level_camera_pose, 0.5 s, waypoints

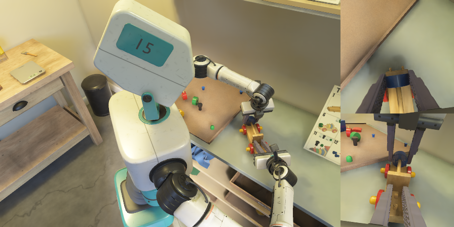R 284 932 700, -7 42 90, 100 0 7, 20. L 274 924 836, -3 94 34, 100 0 8, 46. Base. Camera 987, -8 70 71, 99 12 0
R571733425493542590600500507020 L569731459497594534600500508046 B500500500

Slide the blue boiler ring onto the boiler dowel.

L569731451497594534600500508037
